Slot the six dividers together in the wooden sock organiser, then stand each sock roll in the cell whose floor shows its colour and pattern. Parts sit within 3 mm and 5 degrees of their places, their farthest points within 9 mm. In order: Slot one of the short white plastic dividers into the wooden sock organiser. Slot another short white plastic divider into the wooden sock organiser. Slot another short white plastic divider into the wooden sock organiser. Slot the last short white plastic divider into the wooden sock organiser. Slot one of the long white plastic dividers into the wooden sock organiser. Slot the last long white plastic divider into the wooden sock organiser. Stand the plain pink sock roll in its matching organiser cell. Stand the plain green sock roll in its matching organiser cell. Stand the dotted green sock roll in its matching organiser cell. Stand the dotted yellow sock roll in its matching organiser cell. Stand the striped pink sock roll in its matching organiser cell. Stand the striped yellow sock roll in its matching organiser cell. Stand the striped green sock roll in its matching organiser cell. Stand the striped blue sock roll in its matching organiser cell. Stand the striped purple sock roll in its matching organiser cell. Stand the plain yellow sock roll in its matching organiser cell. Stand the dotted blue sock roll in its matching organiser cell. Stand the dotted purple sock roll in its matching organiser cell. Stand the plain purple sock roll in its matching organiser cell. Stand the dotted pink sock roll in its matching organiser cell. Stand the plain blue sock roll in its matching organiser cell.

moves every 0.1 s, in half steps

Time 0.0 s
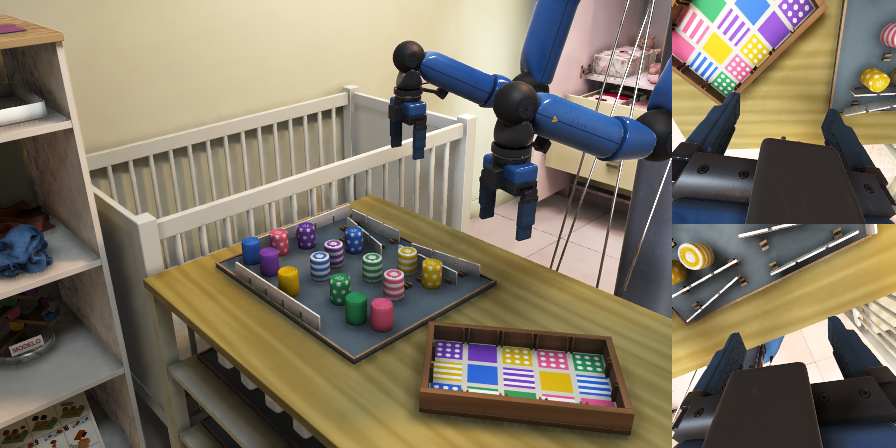C525 R539639636500600500457500590094e614606646 L573637521500600500457500590094e646601542

hold
R500492503499500504500
R499482507499502510500
R497464516498506517500
R494444527496508526500
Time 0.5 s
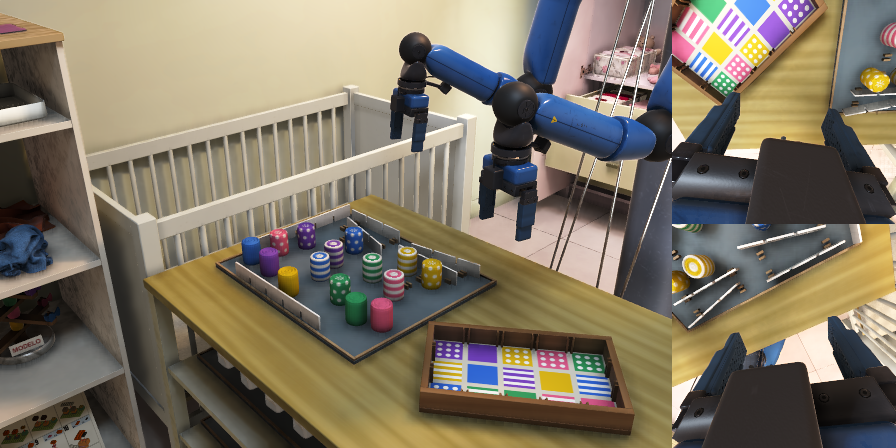C525 R539633638490599499460497591094e617606647 L573637521500600500457500590094e646601542

R495432533496510529500
R496424534499512528500
R496422537499512528500
R496422537499510528500
R498424536499510528500
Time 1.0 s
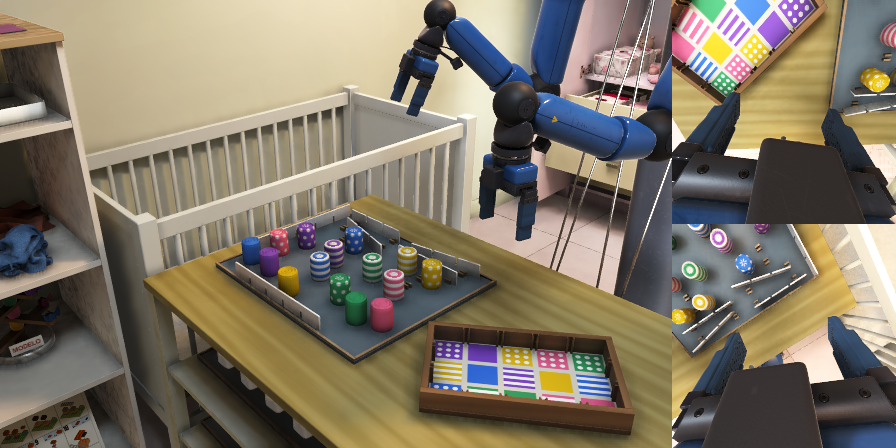C525 R538612648462593499471489595094e622607648 L573637521500600500457500590094e646601542

R499428534502512528500
R500442530501510523500
R500460518502506515500
R499478510500502508500
R500494503500500503500
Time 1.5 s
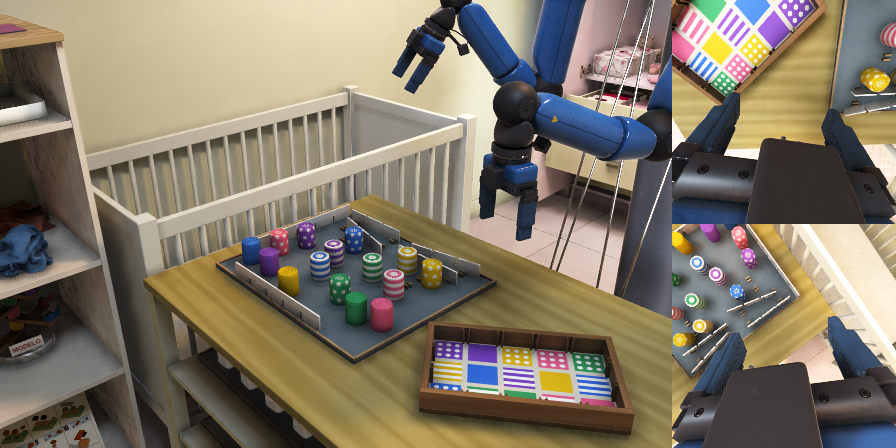C525 R538600654448585502479485597094e624607649 L573637521500600500457500590094e646601542

R500500500
hold
hold
B501497500
R500500500 B503491500
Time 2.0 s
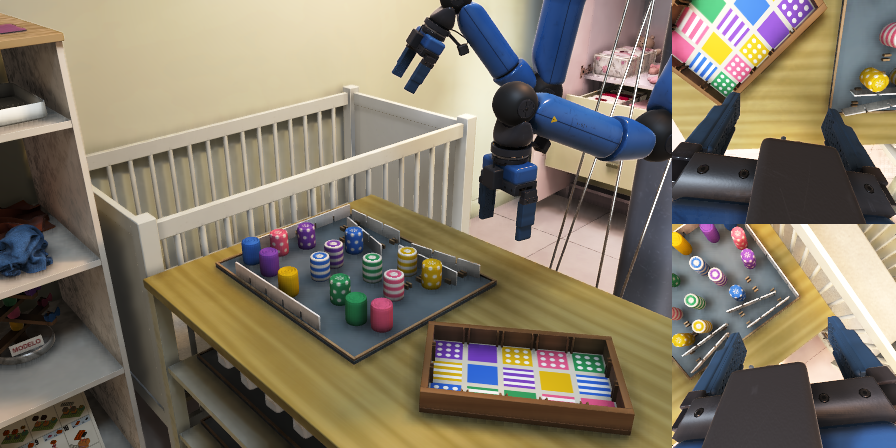C525 R537600654448585503479484597094e624607649 L573637522500600500457500590094e646601543

B507482500
B511472500
B514464500
B516457499
B518451499
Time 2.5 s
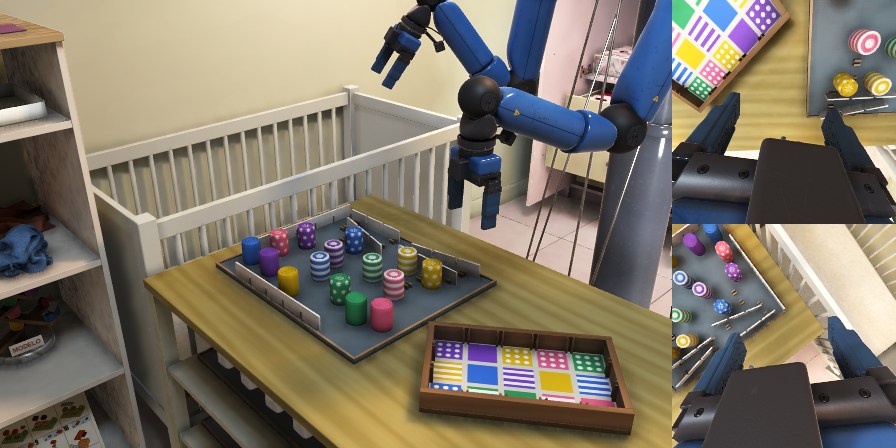C525 R525600666448585503479484597094e611607661 L560637534500600500457500590094e633601555

B521446500
B522442500
B523440499
B523438499
B523438500
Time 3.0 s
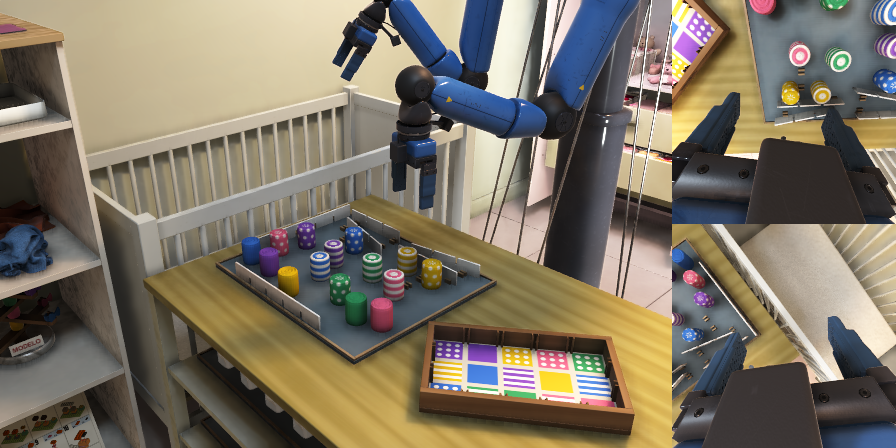C525 R497600693448585503480484597094e586607686 L532637561500600500457500590094e608601579

B523440500
B522443499
B520447499
B518452500
B516458500
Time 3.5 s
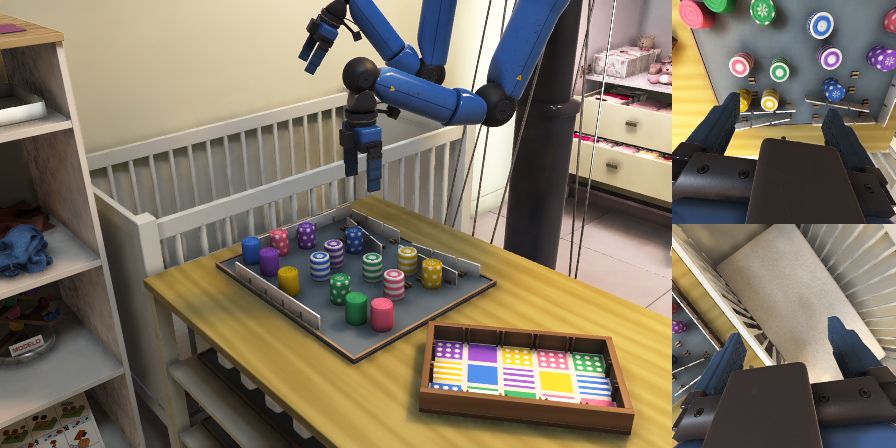C525 R473600716448586503480484597094e562607709 L508637584500600500457500590094e584601602

B513466500
B510474500
B506482500
B503491500
hold
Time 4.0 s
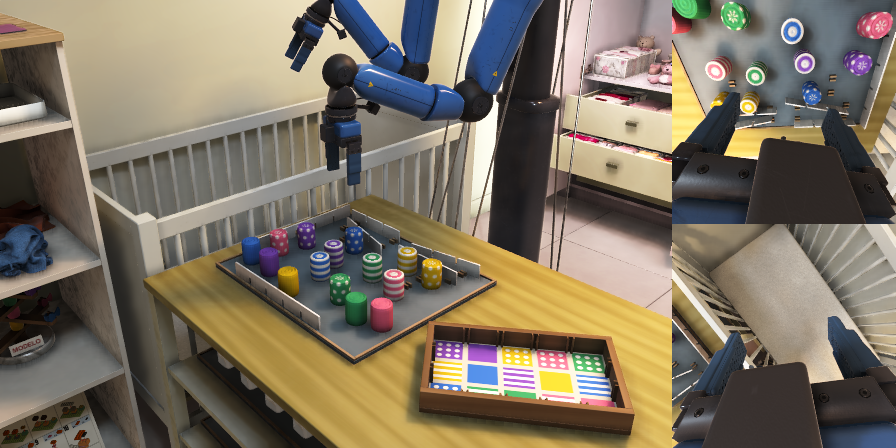C525 R465600724448586503480485597094e551607719 L499637592501600500457501590094e574601612

hold
hold
hold
hold
B500500500
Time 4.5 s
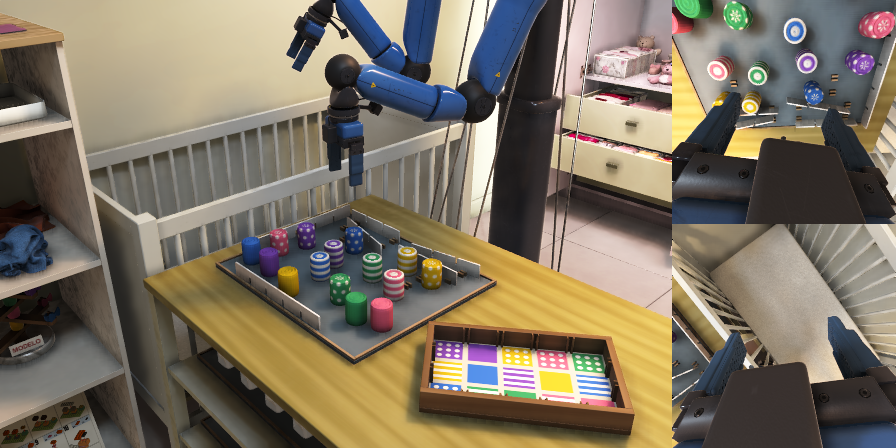C525 R465600723448585503480484597094e552607718 L500637591500600500457500590094e574601612

R499504501 L499504501
R501514499e500516500 L501514499e500516500
R504526498e497532500 L504528498e500532500
R501540499e500540500 L501540499e500540500
R499550499e508540500 L499550499e503540500
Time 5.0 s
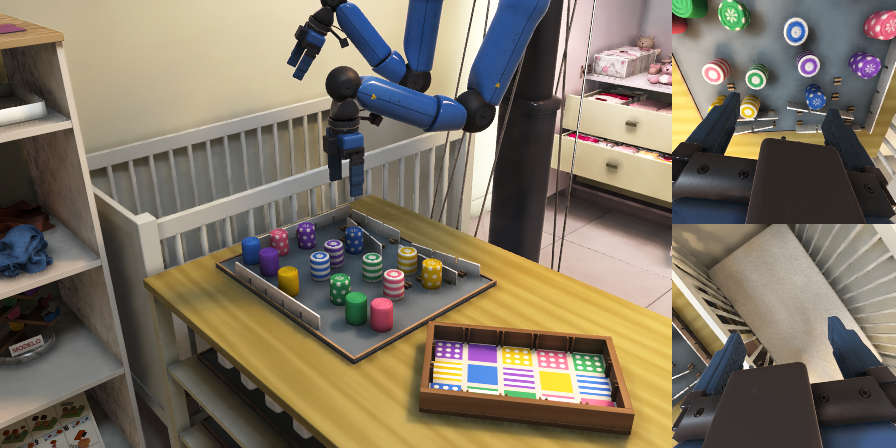C525 R466608723448585503480484597094e552613718 L500644591500600500457500590094e574607612

R499550501e508540500 L499550501e503540500
R500542503e503540500 L500542503e501540501
R501538501e500540500 L501536501e500540500
R501536499e497540500 L501536499e500540500
R501536499e499540499 L501538499e500540500
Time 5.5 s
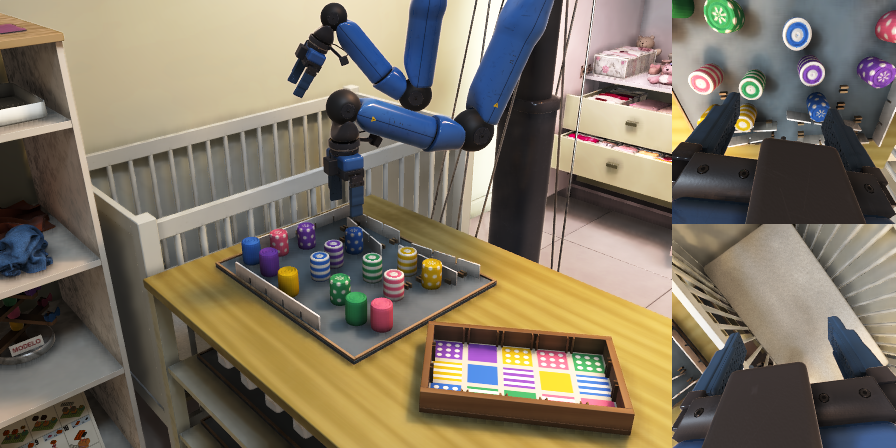C525 R465620723448585503480484597094e553624718 L500656591500600500457500590094e574618612

R500538500e500540500 L500540500e500540500
R500540500e500540500 L500540500e500540500
R500540500e500540500 L500538500e500540500
R501534501e494540500 L500532500e499540499
R501520501e486534501 L500520500e496534499
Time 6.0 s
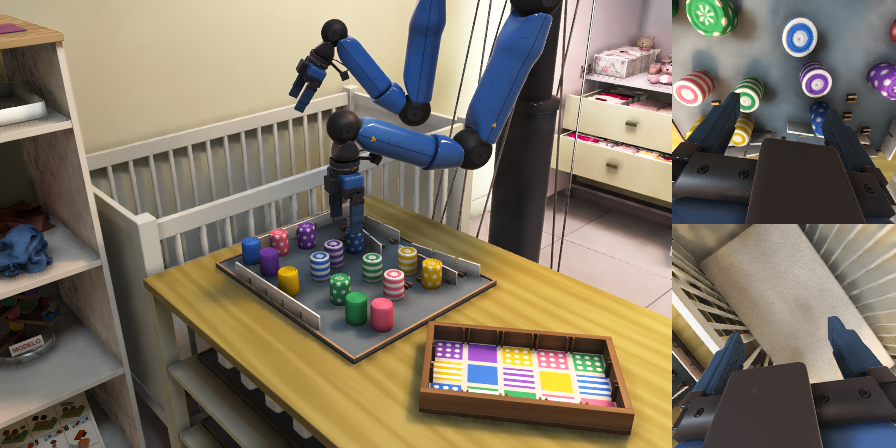C525 R466630724448585503480484597094e553635718 L500667591500600500457500590094e574629612

R500506500
hold
hold
hold
hold
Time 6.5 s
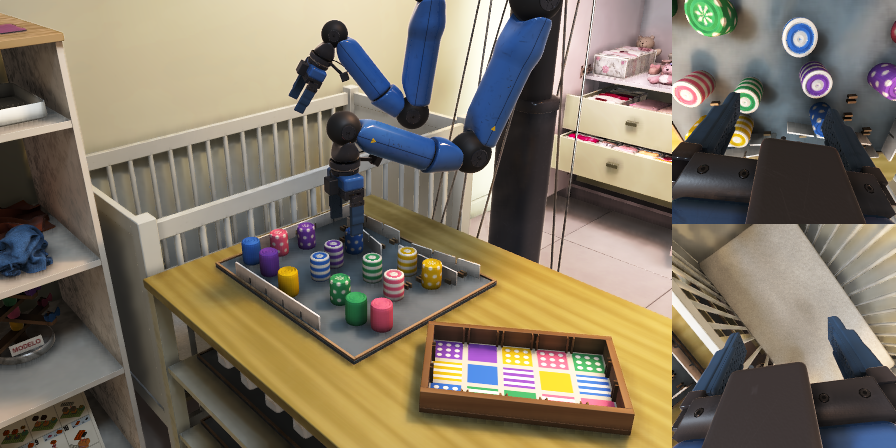C525 R466630723448585503480484597094e552637718 L500667591500600500457500590094e574631611

L510504501500488500460
L521506503499476501460
L530508503500468503460
L533508502501464501460
L533508502500464500460
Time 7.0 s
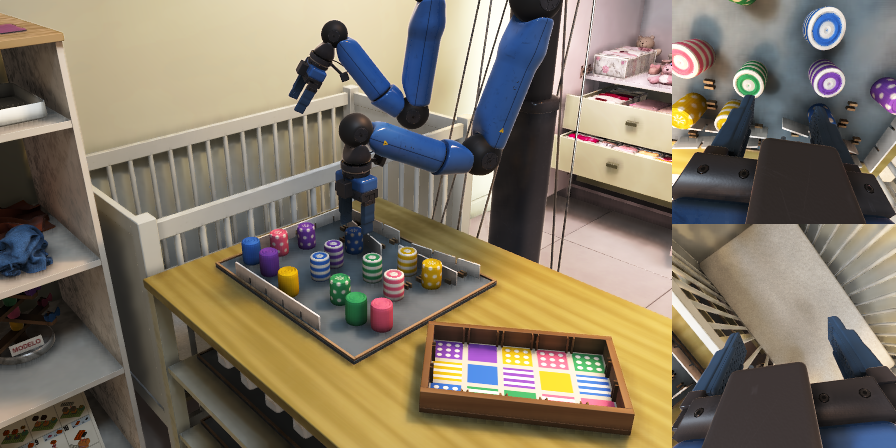C525 R466630723448585503480484597094e552637718 L507669591499600500435499576057e580634613

L533508502500464500460
L533510502500464500465
L533510502500462500500
L533508502500462500500
L536508502501464499500
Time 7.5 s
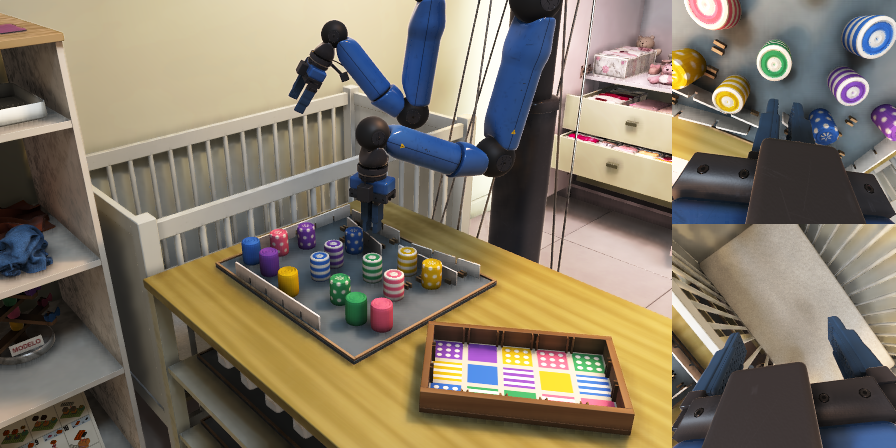C525 R465630723448585503480484597094e552637718 L516671592499600500412499548014e589636615

L536508502501464499500
L533508502501464499500
L533508502500464500500
L533508502500464500500
L533510502501462499500
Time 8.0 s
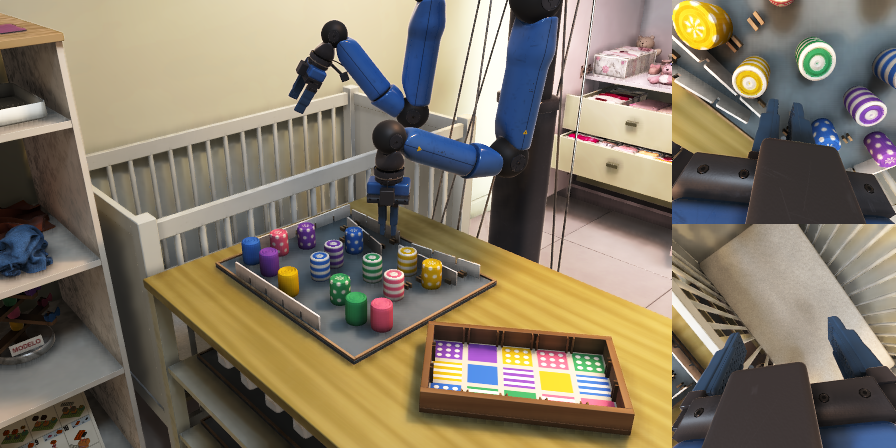C525 R465630723448585503480484597094e552637718 L526674593500600500401500514014e597637618

L534510504501462499500
L533508502500464500500
L533508502499464499500
L533508502499464499500
L533508502500464500500
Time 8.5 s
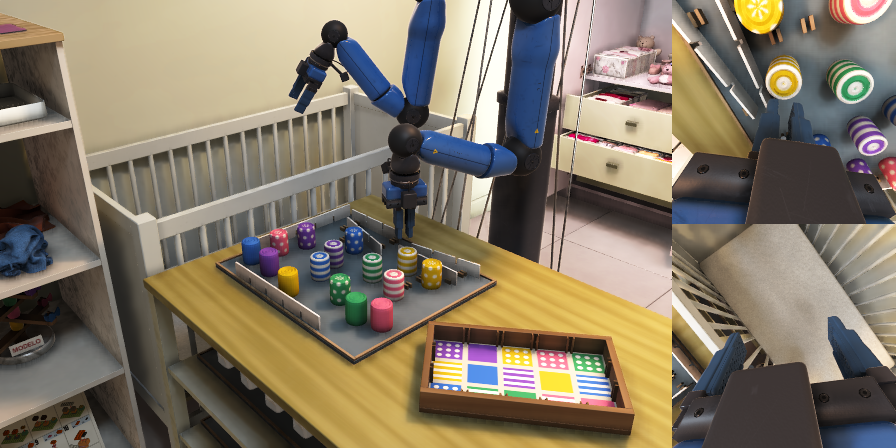C525 R465630723448585503480484597094e552637718 L535676593500600500402500478014e606638620

L533508502500462500500
L533508502500462500500
L533510502500464500500
L534510504500464500500
L534508504500464500500
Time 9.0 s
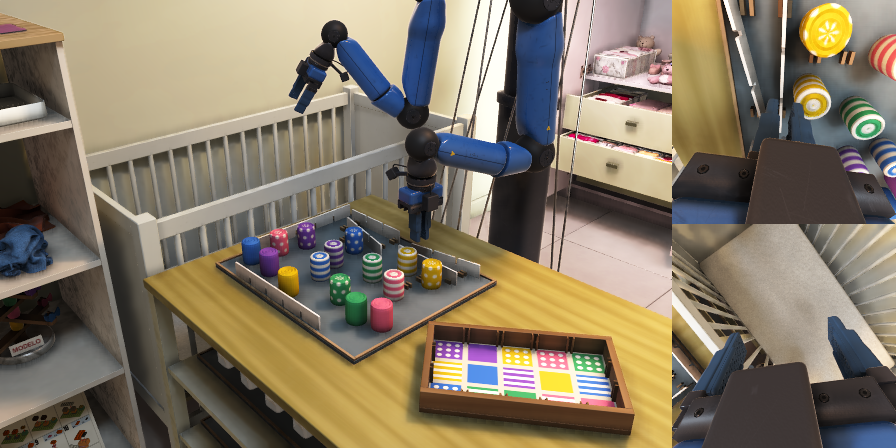C525 R466630723448585503480484597094e552637718 L543678594500600500415500448014e615637624

L533508502500464500500
L533510502500464500500
L533512502500466500500
L538514502500476500500
L546518503500488500500
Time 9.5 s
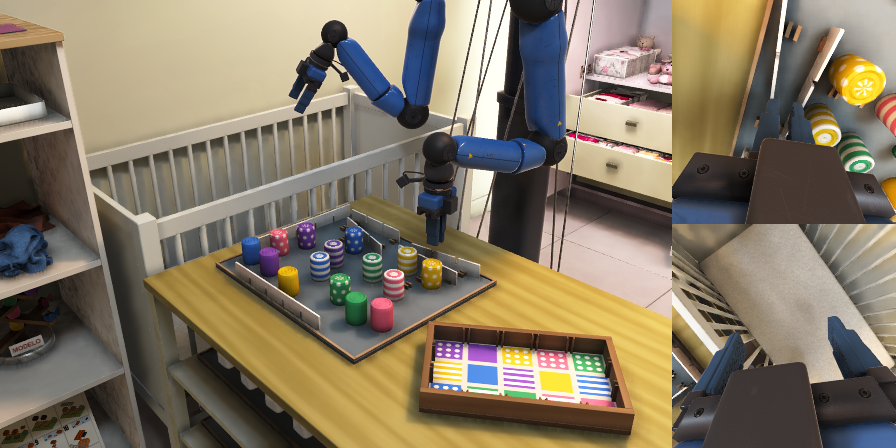C525 R465630723448585503480484597094e552637718 L554682595500600500436500423014e624636629

L537520504
L526520501
L513512501
hold
L500500500
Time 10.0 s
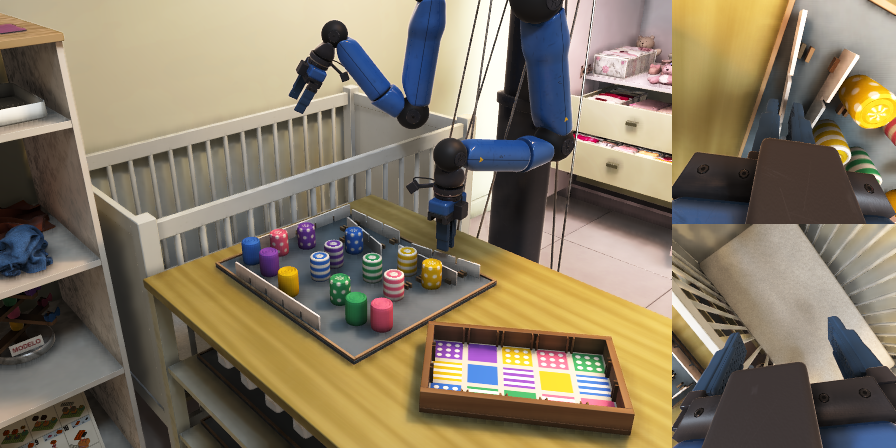C525 R466630723448585503480484597094e552637718 L559685595500600500437500423014e629634633

hold
hold
L501510499
L500520497499498499500
L499528499
L499532499500500500500
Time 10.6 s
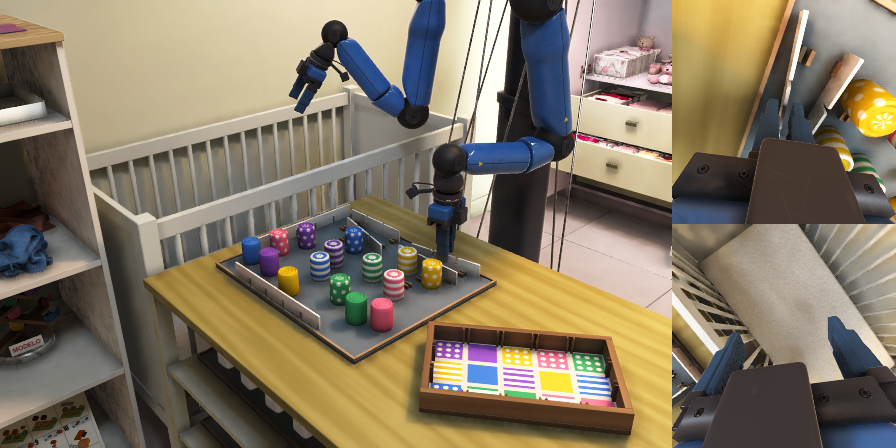C525 R466630723448585503480484597094e552637718 L559690595501600500437500422014e629634633

L500528500
L501518501
L501508501
hold
hold
L500500500500500500486
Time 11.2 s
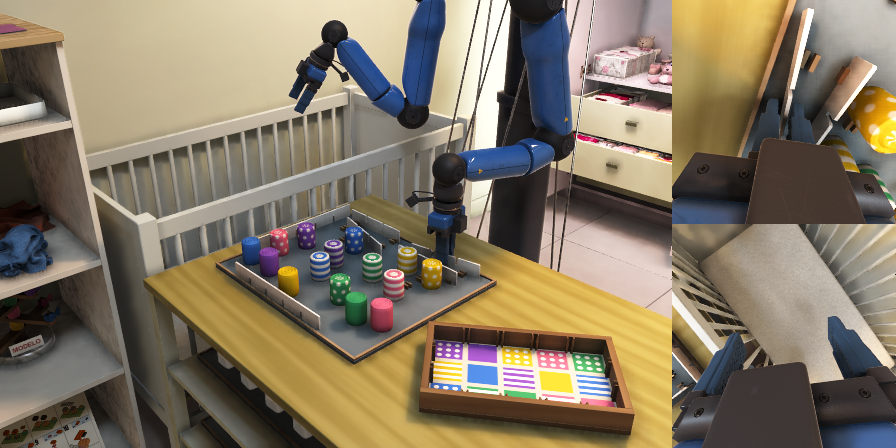C525 R466630723448585503480484597094e552637718 L559694595500600500437500422014e629634633

hold
hold
hold
hold
hold
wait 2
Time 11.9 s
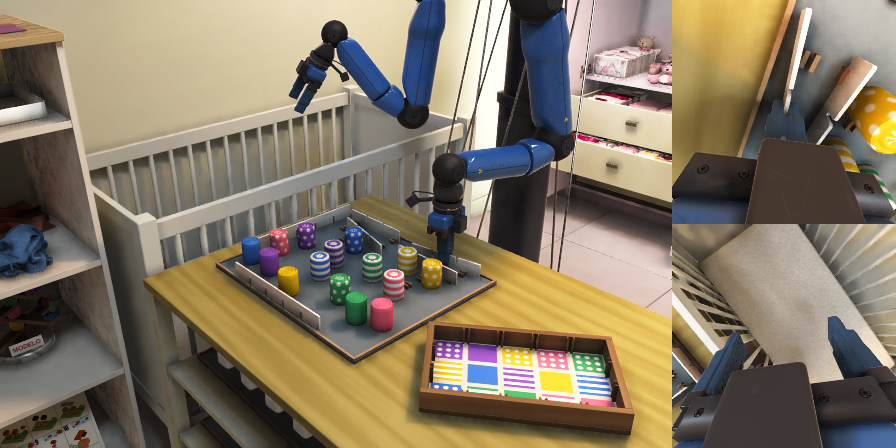C525 R466630723448585503480484597094e552637718 L559694595500600500437500422003e629634633

L500486500
L500472497
L500450492
L497432479500502500500
L497436452500508500500
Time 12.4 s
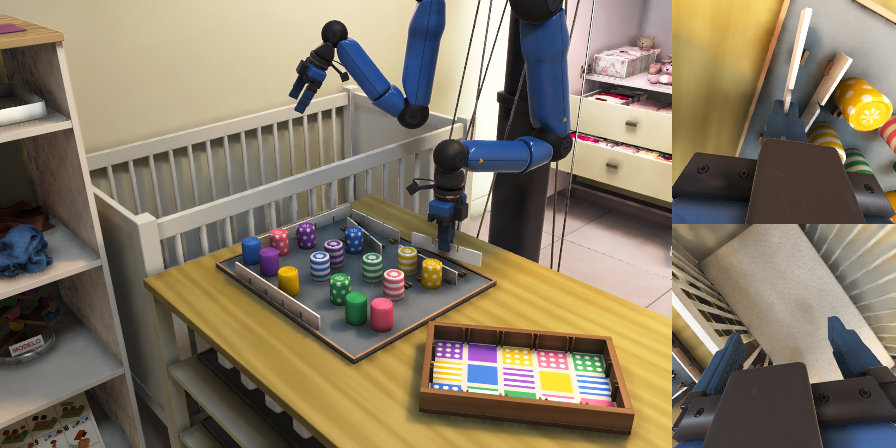C525 R466630723448585503480484597094e552637718 L559683592500600500436500423003e627634633

L497448425500516500500
L495466407500526500500
L493482400500534500500
L494492398500536500500
L494496398500536500500
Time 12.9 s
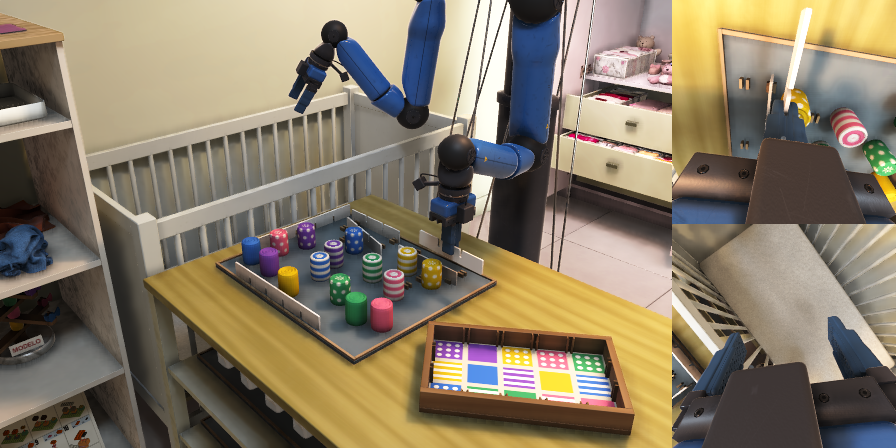C525 R465630723448585503480484597094e552637718 L557675568499600501419500441003e610638624

L496500400500536500500
L496500400500536500500
L494500398500534500500
L494500398500534500500
L494500398500536500500
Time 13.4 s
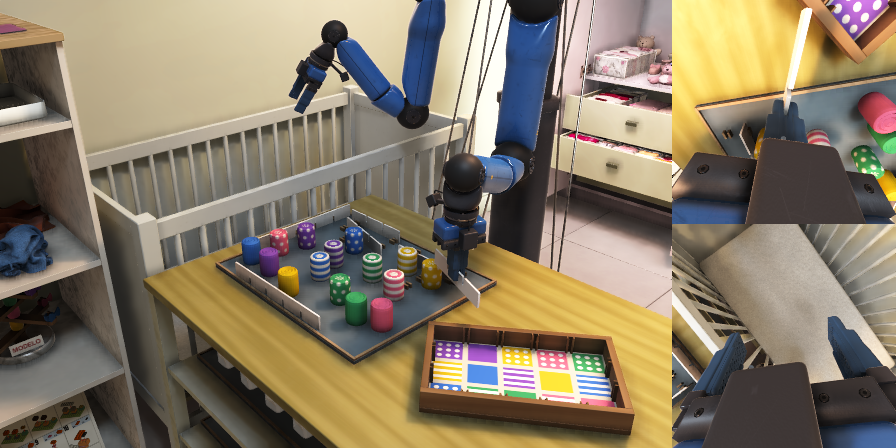C525 R465630723448585503480484597094e552637718 L556675539499600503404500472003e596636604

L494500398500536500500
L496498400499536499500
L494498401499534499500
L494500401500534500500
L494504401500534500500
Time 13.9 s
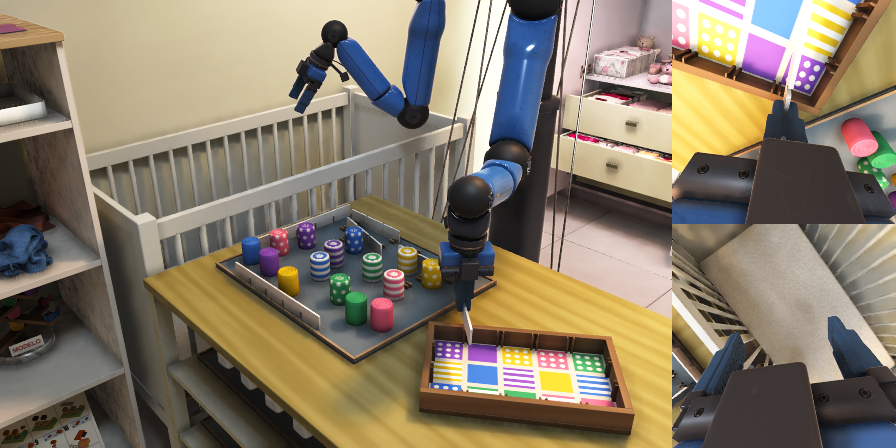C525 R466630723448585503480484597094e552637718 L554675511501600504400501506003e588627581

L495510407500526500500
L495514418499516501500
L497518446
L497520473
L498512493
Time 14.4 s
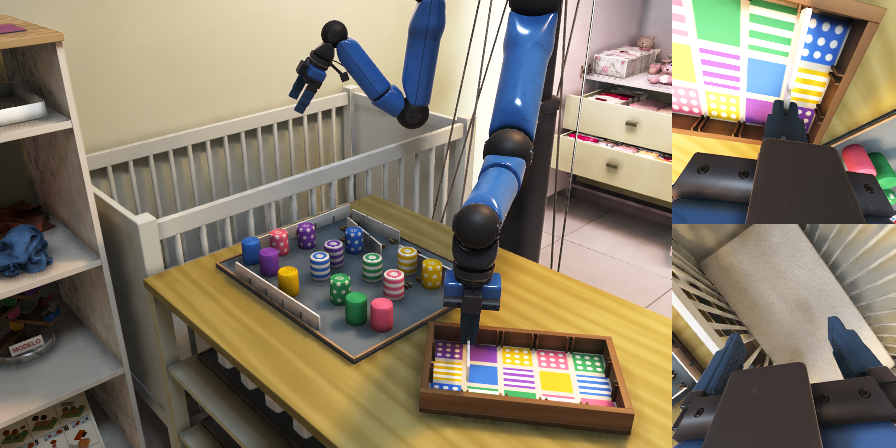C525 R466630723448585503480484597094e552637718 L554680493501600504402500519003e583615565

hold
L499500501
hold
L500502500
L499508501
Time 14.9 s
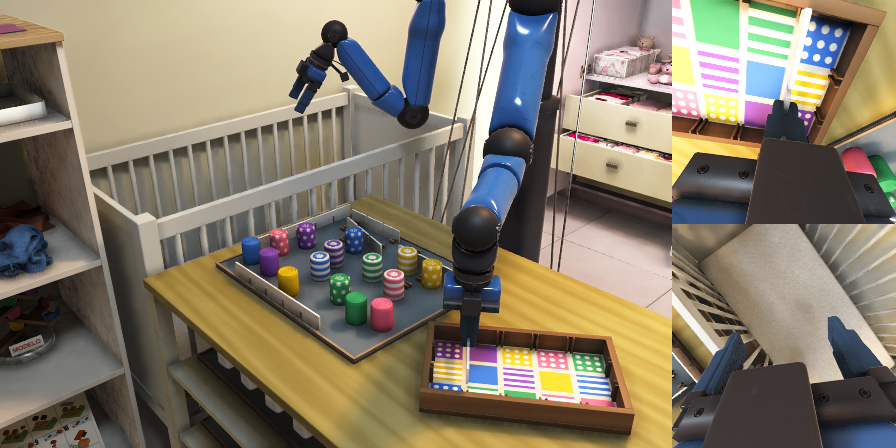C525 R466630723448585503480484597094e552637718 L553680493501600503402500519003e583615565

L496514504500502500500
L497516503
L499518501
L500512497
L498508496
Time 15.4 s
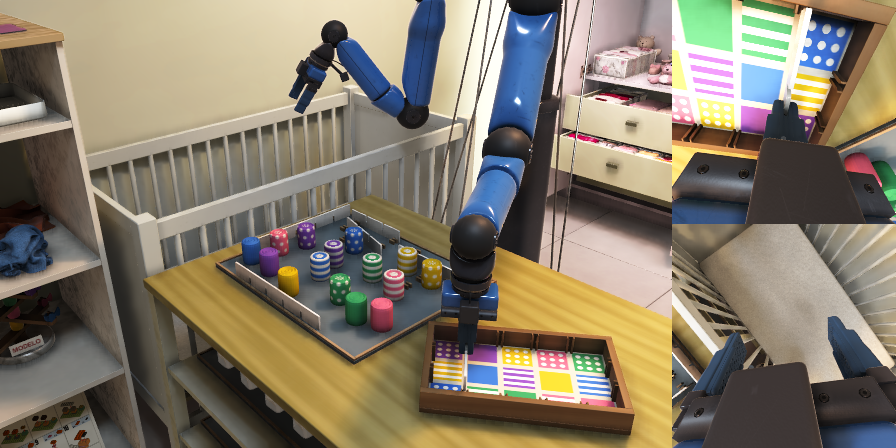C525 R465630723448585503480484597094e552637718 L553684493501600504402500520003e583614564

L500508497
L500512500497500500500
L501524501493500502500
L502534504493500502500
L500532503
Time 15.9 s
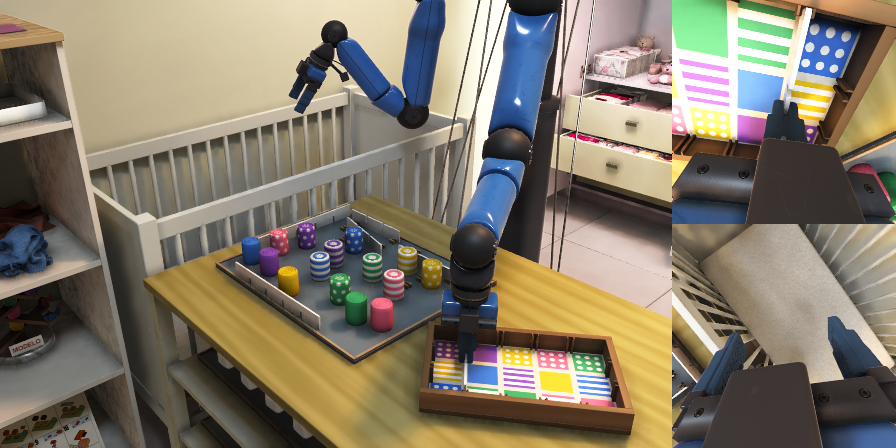C525 R465630723448585503480484597094e552637718 L553690493500600500402500520003e583615565

L500524500
L500512500
hold
hold
L501502501500500500512
hold
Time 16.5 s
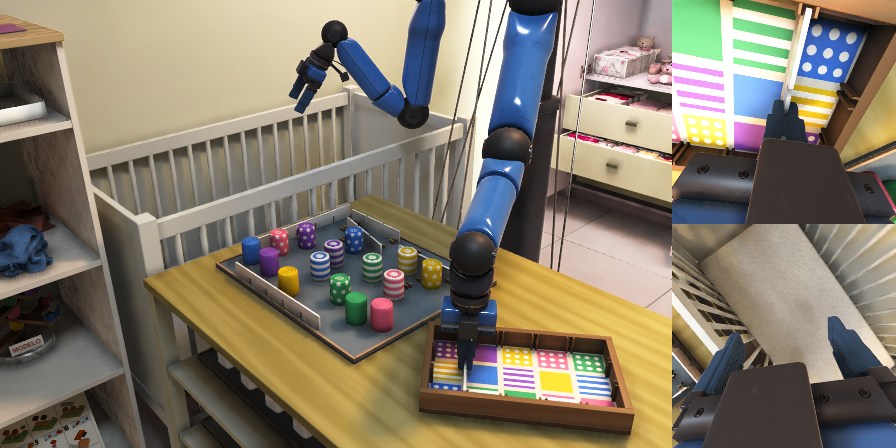C525 R466630723448585503480484597094e552637718 L553693493500600500402500520003e583615565

hold
hold
L500500500
hold
L500492500
L500478500
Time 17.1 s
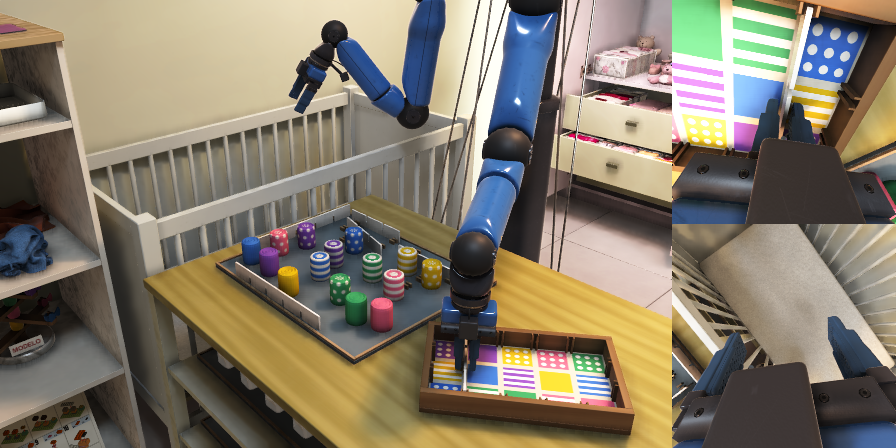C525 R466630723448585503480484597094e552637718 L553693493500600500402500520015e583615565

L499460510
L499438526
L497436551500494500497
L496448580500482500500
L496468598500474500500
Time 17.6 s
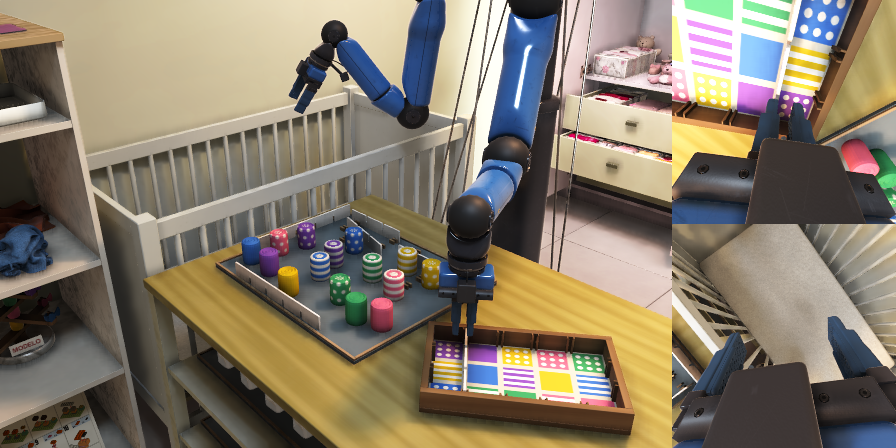C525 R466630723448585503480484597094e552637718 L552679504500600499401500514012e586624577

L495484605501470499500
L495494608503468500500
L495498608503468500500
L495500608503468500500
L495502608500468500500
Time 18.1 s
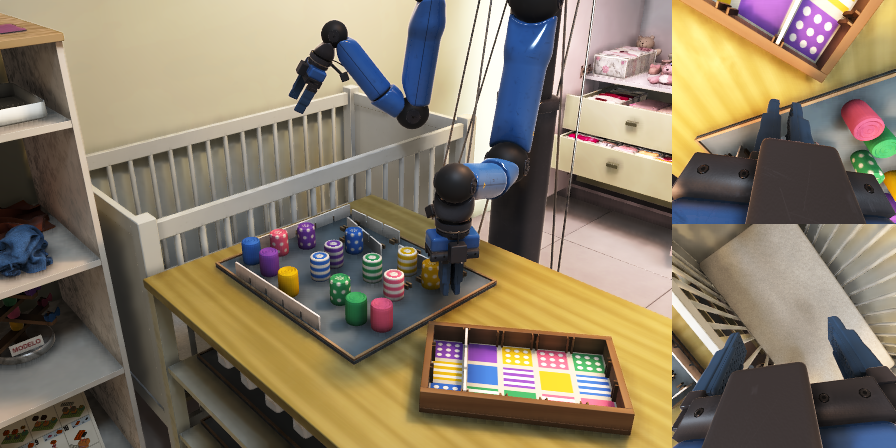C525 R465630723448585503480484597094e552637718 L551676530500600499401500487012e593634599

L495502608500468500500
L496500606503468500500
L496500606503468500500
L495502608501468501500
L493504607501468501500
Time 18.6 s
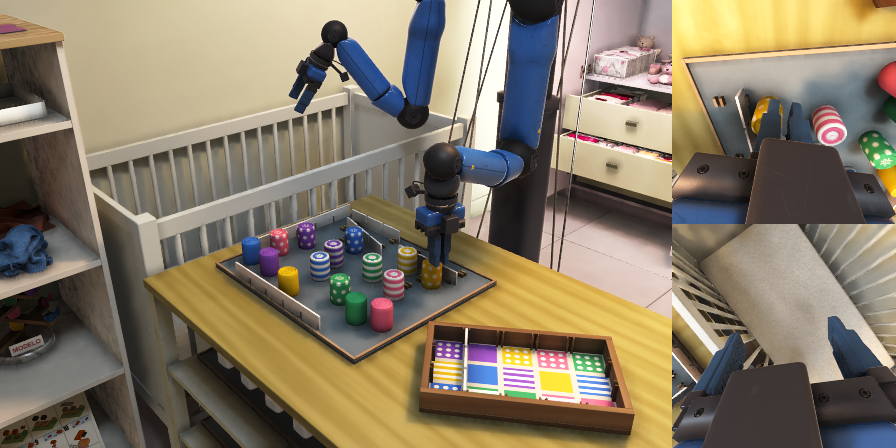C525 R465630723448585503480484597094e552637718 L549676563500600499411500455012e604638618

L495506605501468501500
L496516601503472500500
L495530590503480500500
L497538564501488501500
L498536533
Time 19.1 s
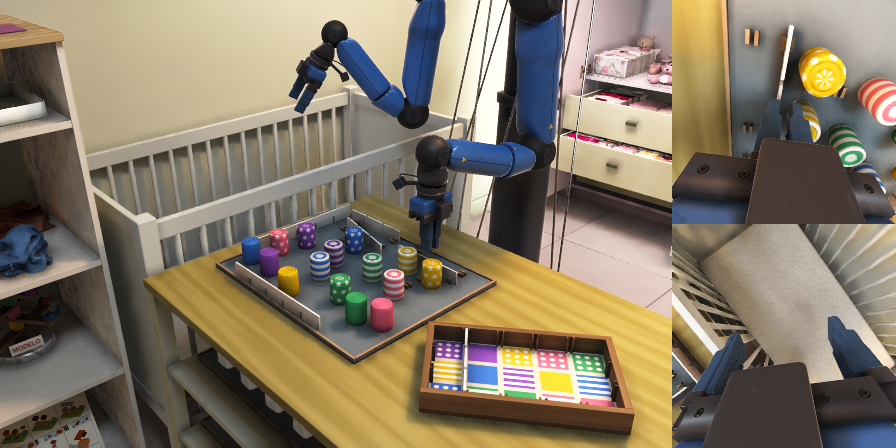C525 R466630724448585503480484597094e552637718 L548682588500600500423500436012e617637627

L498524511
L500510503
L500504500500500500500
hold
hold
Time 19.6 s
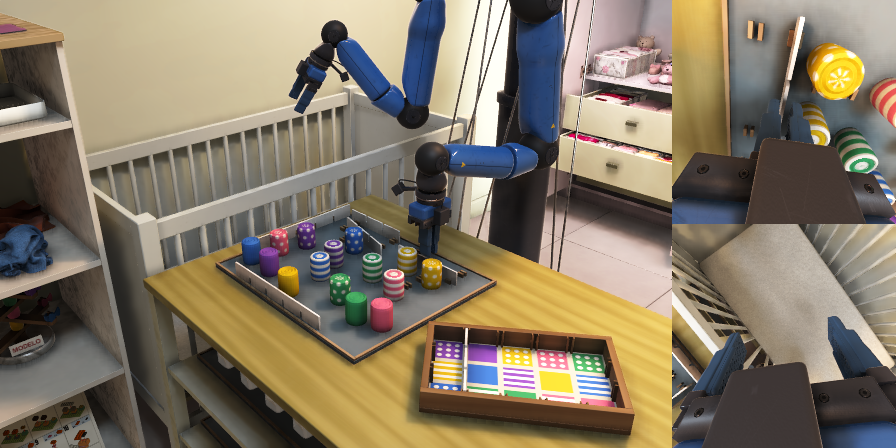C525 R465630723448585503480484597094e552637718 L548685589500600500423500436012e618637627

L500510500
L501522501
L501528501
L500530500
L500526500
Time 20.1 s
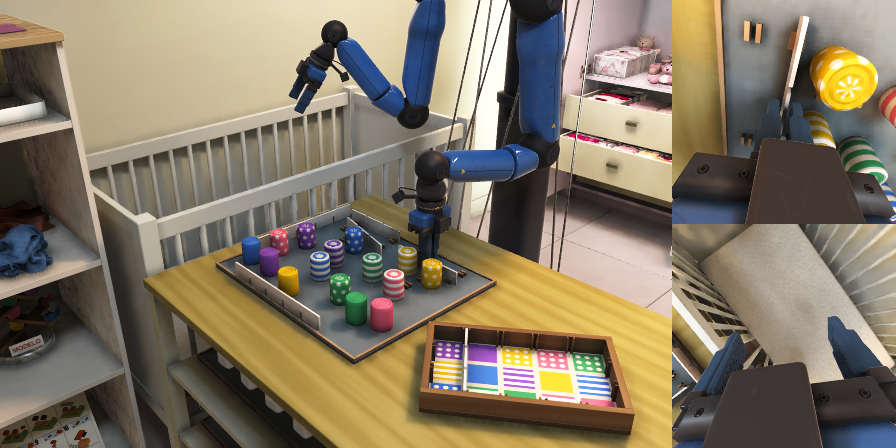C525 R466630723448585503480484597094e552637718 L548691590500600500423500436012e619637627

L500518500
L499510499
hold
hold
L500498500500500500488
hold
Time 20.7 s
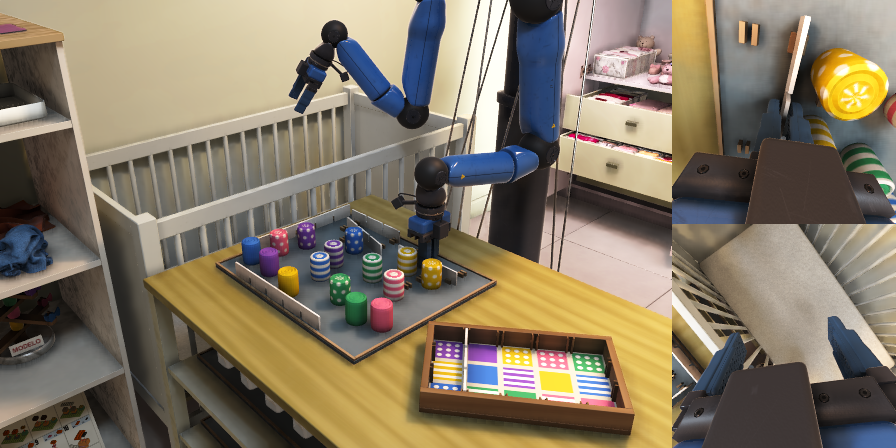C525 R466630723448585503480484597094e552637718 L548694589500600500423500436012e619637627

hold
hold
hold
hold
L500486500
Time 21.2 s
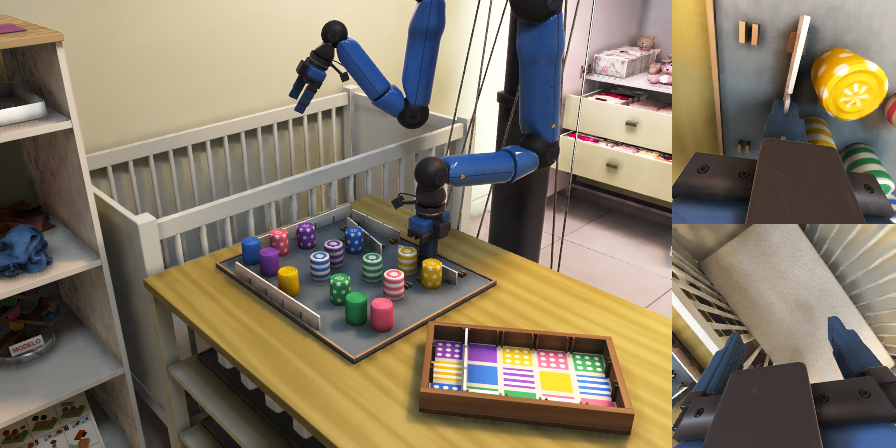C525 R466630723448585503480484597094e552637718 L548694589500600500423500436003e619637627

L500468500
L503444497
L502424489
L506420463500504500500
L513430434499512501500
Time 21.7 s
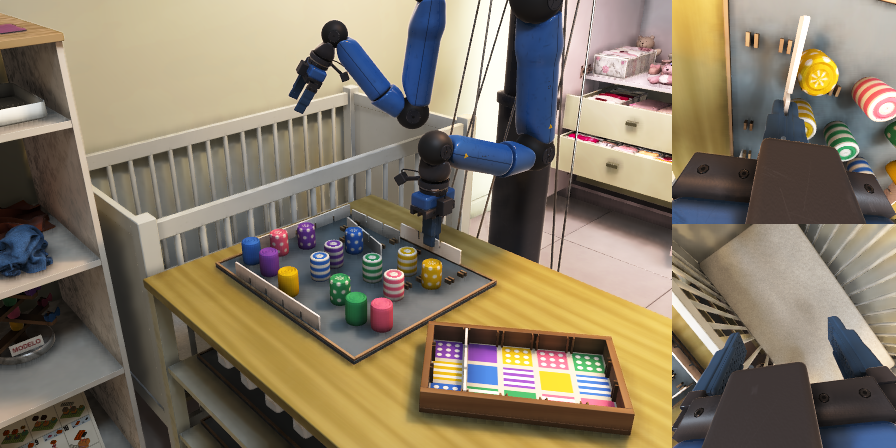C525 R466630724448585503480484597094e552637718 L549676584499600500421499438003e616637626

L516454413497520503500
L520478400495526503500
L521492395496528502500
L522498394499530499500
L522500394500530497500
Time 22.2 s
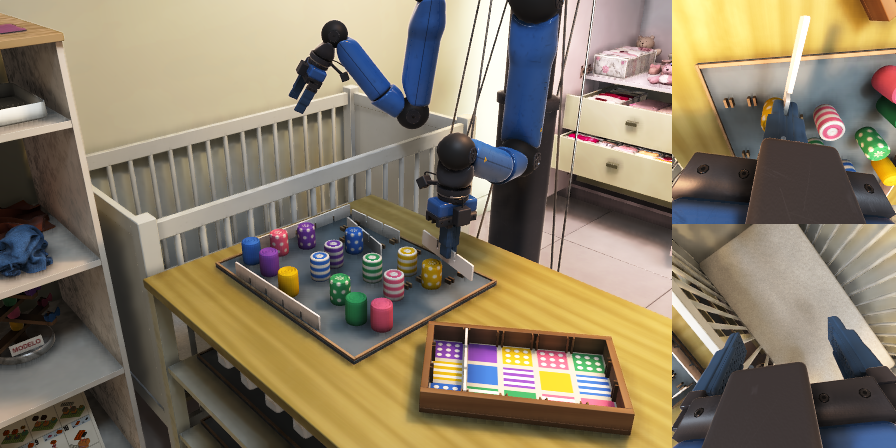C525 R466630723448585503480484597094e552637718 L555671556497600499408497460003e604638618

L522502394500530497500
L522502394501530496500
L522500394503530497500
L522500394503530497500
L522500394503530497500
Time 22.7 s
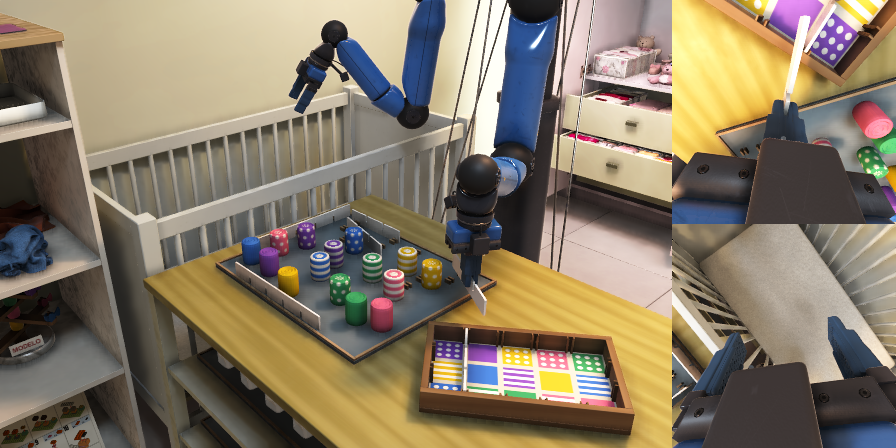C525 R466630723448585503480484597094e552637718 L561671527500600503401500488003e595634597

L522500394501528499500
L521500395500528500500
L521504395500530500500
L522510397500528500500
L520522405500522500500
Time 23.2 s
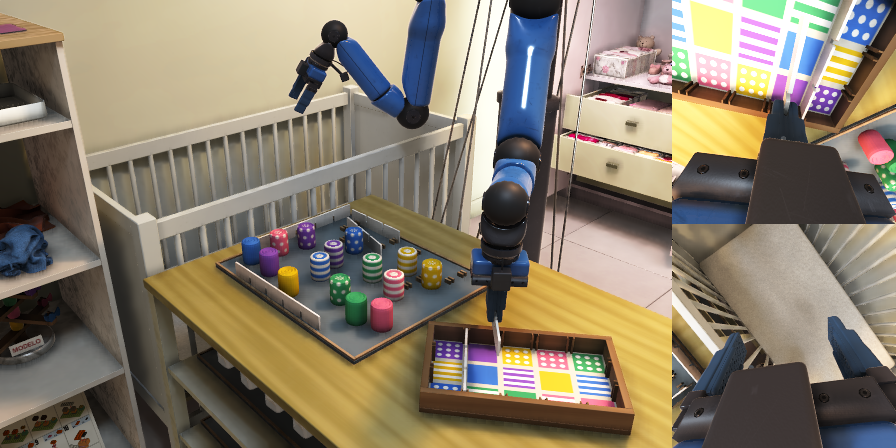C525 R466630723448585503480484597094e552637718 L567673498500600505401500514003e591623573

L515534423500516500500
L510536453499508499500
L505530480
L500518494
hold
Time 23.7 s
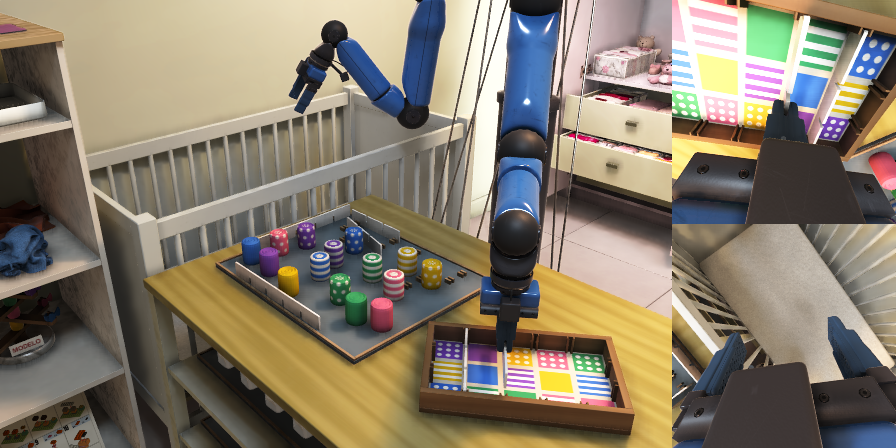C525 R466630723448585503480484597094e552637718 L569680489501600504402500520003e590615563

L499500501
hold
hold
L500506500
L500514500
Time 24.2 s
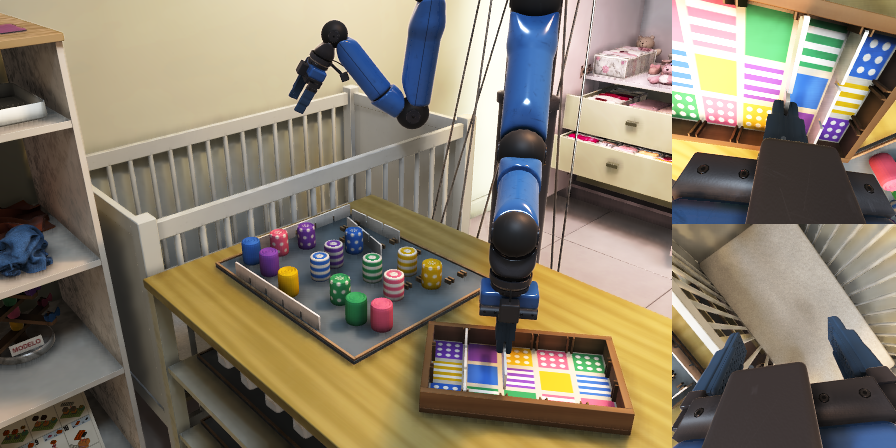C525 R466630723448585503480484597094e552637718 L569681489501600505402500520003e590615563

L500518500
L500516500
L500512497
L498508496
L500508497499500501500
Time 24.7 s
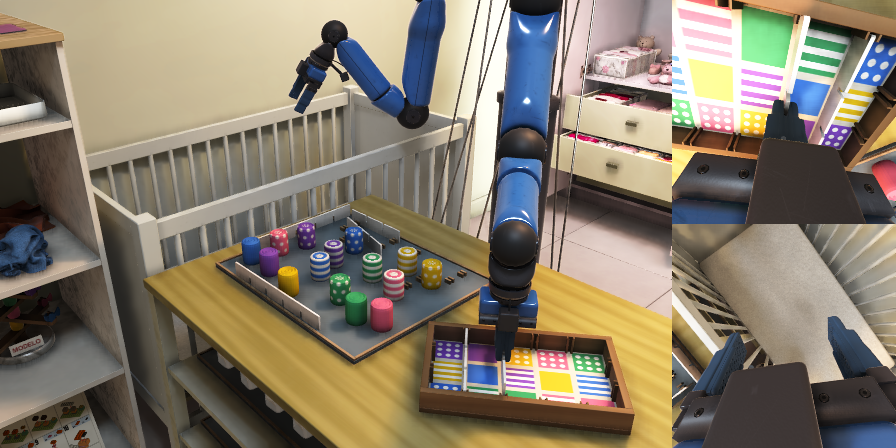C525 R466630723448585503480484597094e552637718 L568685488501600504402500520003e589614562

L500512500496500502500
L501524501493500502500
L500534503493500502500
L500532503
L500526503
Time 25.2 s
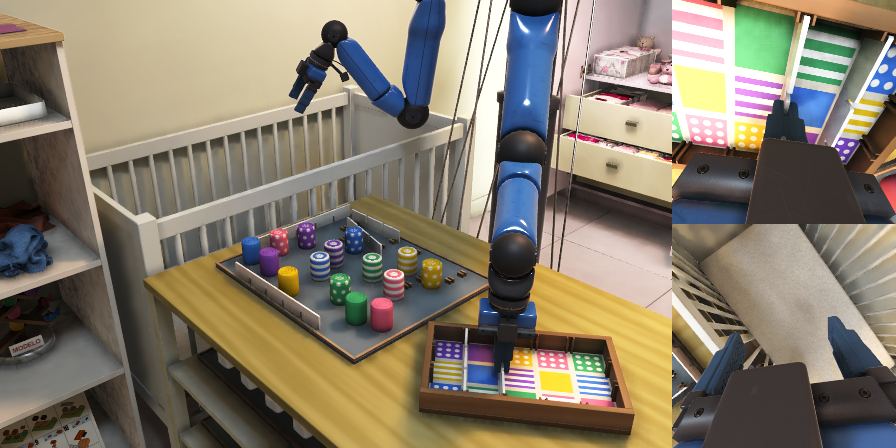C525 R466630723448585503480484597094e552637718 L569692489500600500402500520003e590616564

L500512500
L500504500
hold
hold
L500500500
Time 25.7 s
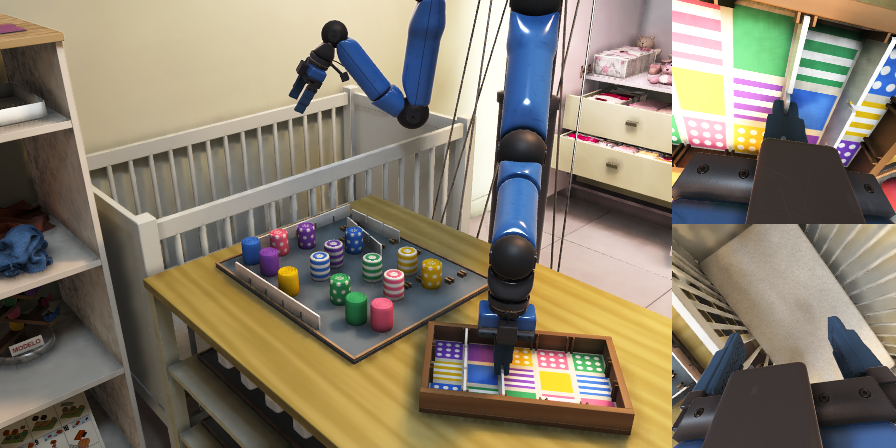C525 R466630724448585503480484597094e552637718 L569693489500600500402500520003e590616563

hold
hold
L500500500
L500500500500500500512
hold
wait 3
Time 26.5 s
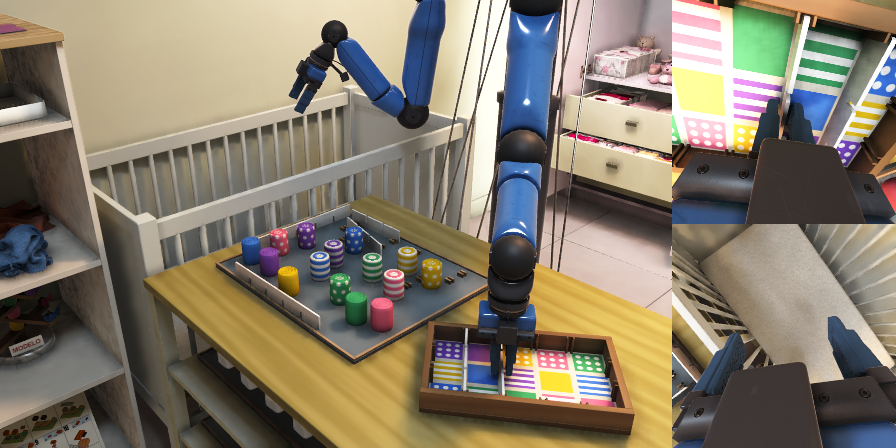C525 R466630723448585503480484597094e552637718 L568693489500600500402500520015e590616563

L500500500
hold
L500488500
L500474500
L499456507
L495438514
